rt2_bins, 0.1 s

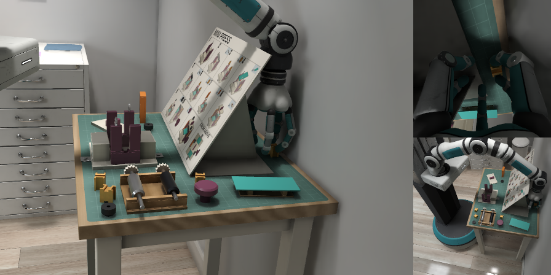R 718 167 33, -1 -4 -100, 59 -80 3, 53, tips 0 -35 147, 34 -11 146, 20 28 147, -20 28 147, -33 -11 146. Base. Camera 584 -826 411, -1 94 -35, 100 3 7

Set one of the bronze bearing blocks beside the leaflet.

0 128 129 127 128 128 128 169 128 128 128 128 128 128 128 128 128 128 128 128 128 128 128 128 128 128
